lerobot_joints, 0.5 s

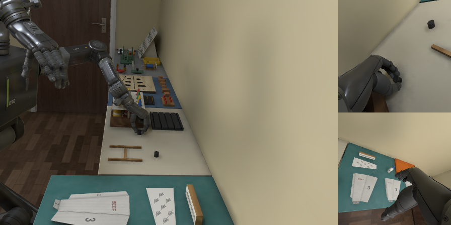R joints 143 63 -82 104 -86 108 -131, 401 -321 435, 0 0 -100, 99 -15 0, 96, tips 15 -12 123, 21 106 124, 4 106 125, -13 107 122, -28 104 102. L joints 107 65 -121 116 41 -51 78, 506 305 20, 5 0 -100, -99 -8 -5, 16, tips 15 -31 125, 24 -61 126, 7 -61 126, -10 -40 66, -21 -39 60. Torso joints 213. Base. Camera 819 -1018 680, -12 92 -38, 98 17 10
{"right_j1.pos": 142.8, "right_j2.pos": 62.6, "right_j3.pos": -81.7, "right_j4.pos": 104.1, "right_j5.pos": -85.6, "right_j6.pos": 108.2, "right_j7.pos": -131.1, "right_grip.pos": 100, "right_thumb_x.pos": 15.0, "right_thumb_y.pos": -12.0, "right_thumb_z.pos": 123.1, "right_index_x.pos": 21.1, "right_index_y.pos": 105.6, "right_index_z.pos": 124.2, "right_middle_x.pos": 3.9, "right_middle_y.pos": 106.3, "right_middle_z.pos": 125.3, "right_ring_x.pos": -12.5, "right_ring_y.pos": 106.7, "right_ring_z.pos": 121.6, "right_little_x.pos": -28.1, "right_little_y.pos": 104.4, "right_little_z.pos": 102.2, "left_j1.pos": 107.1, "left_j2.pos": 65.5, "left_j3.pos": -121.4, "left_j4.pos": 116.0, "left_j5.pos": 41.2, "left_j6.pos": -51.5, "left_j7.pos": 77.8, "left_grip.pos": 16, "left_thumb_x.pos": 15.1, "left_thumb_y.pos": -30.8, "left_thumb_z.pos": 124.6, "left_index_x.pos": 24.1, "left_index_y.pos": -61.3, "left_index_z.pos": 125.5, "left_middle_x.pos": 6.5, "left_middle_y.pos": -61.5, "left_middle_z.pos": 125.6, "left_ring_x.pos": -9.7, "left_ring_y.pos": -39.8, "left_ring_z.pos": 65.8, "left_little_x.pos": -21.4, "left_little_y.pos": -39.3, "left_little_z.pos": 59.5, "t1.pos": 212.8, "forward.pos": 0.0, "left.pos": 0.0, "turn_left.pos": 0.0}

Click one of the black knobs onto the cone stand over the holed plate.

{"right_j1.pos": 142.8, "right_j2.pos": 62.6, "right_j3.pos": -81.7, "right_j4.pos": 104.1, "right_j5.pos": -85.6, "right_j6.pos": 108.2, "right_j7.pos": -131.1, "right_grip.pos": 100, "right_thumb_x.pos": 14.9, "right_thumb_y.pos": -12.0, "right_thumb_z.pos": 123.1, "right_index_x.pos": 21.1, "right_index_y.pos": 105.6, "right_index_z.pos": 124.3, "right_middle_x.pos": 3.9, "right_middle_y.pos": 106.3, "right_middle_z.pos": 125.3, "right_ring_x.pos": -12.6, "right_ring_y.pos": 106.7, "right_ring_z.pos": 121.6, "right_little_x.pos": -28.2, "right_little_y.pos": 104.3, "right_little_z.pos": 102.2, "left_j1.pos": 107.1, "left_j2.pos": 65.5, "left_j3.pos": -121.4, "left_j4.pos": 116.0, "left_j5.pos": 41.2, "left_j6.pos": -51.5, "left_j7.pos": 77.8, "left_grip.pos": 0, "left_thumb_x.pos": 17.0, "left_thumb_y.pos": -47.5, "left_thumb_z.pos": 119.7, "left_index_x.pos": 22.9, "left_index_y.pos": -54.3, "left_index_z.pos": 123.5, "left_middle_x.pos": 5.6, "left_middle_y.pos": -54.5, "left_middle_z.pos": 122.7, "left_ring_x.pos": -9.7, "left_ring_y.pos": -40.3, "left_ring_z.pos": 63.3, "left_little_x.pos": -21.0, "left_little_y.pos": -39.3, "left_little_z.pos": 57.0, "t1.pos": 212.8, "forward.pos": 0.0, "left.pos": 0.0, "turn_left.pos": 0.0}
